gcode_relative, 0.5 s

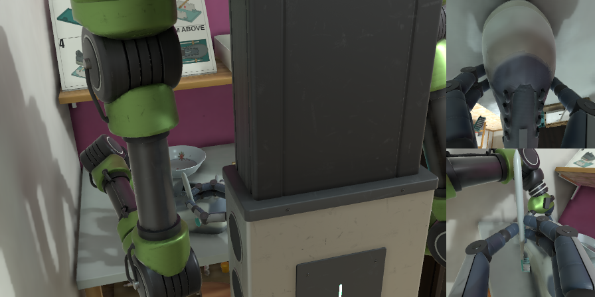R 290 121 903, 48 88 2, 81 -45 37, 4, tips 0 -10 145, 12 12 145, -12 11 146. L 436 199 810, 1 -37 -93, 94 -31 14, 82, tips 0 49 145, 12 -53 146, -12 -48 146. Base. Camera -625 241 1458, 89 -19 -42, -23 -97 -5

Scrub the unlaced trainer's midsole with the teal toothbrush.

T1 G91 G1 X51.3 Y9.6 Z97.0 A4.1 B1.6 C-3.2 S0.0
T2 G91 G1 X0.0 Y0.0 Z0.0 A0.0 B0.0 C0.0 S67.4
